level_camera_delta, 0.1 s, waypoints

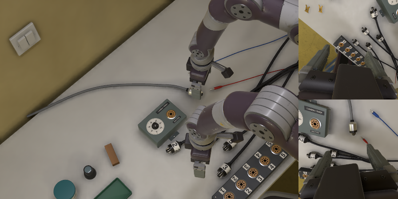R 42 1414 807, 0 100 0, 36 0 93, 94. L 29 1302 507, 0 100 0, 20 0 98, 94. Camera 1558, -8 88 47, 100 9 0

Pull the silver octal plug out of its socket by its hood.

done
